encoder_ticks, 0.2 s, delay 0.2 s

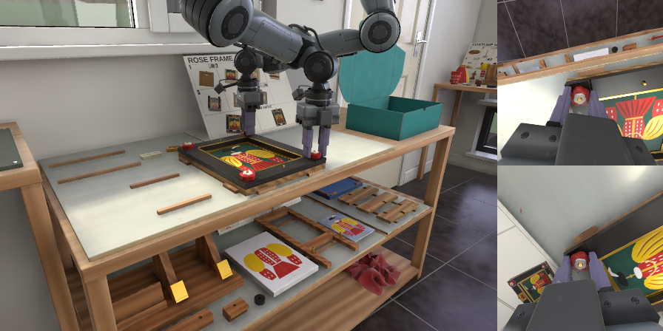R joints -20 3 -4 103 -8 -83 155, 305 -225 56, -1 0 -100, -61 79 0, 32. L joints 30 -6 -108 85 -74 -59 -50, 67 -84 56, 1 0 -100, 80 60 1, 32. Torso joints 625. Base. Camera -69 712 326, 35 -87 -36, -93 -37 -1
1821,2077,2007,3222,1958,1099,3807,32,2384,1983,814,3019,1207,1372,1474,32,625,0,0,2048

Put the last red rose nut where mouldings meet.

1820,2056,1971,3222,2214,1104,3826,46,2432,1952,753,3020,1216,1428,1294,46,626,0,0,2048
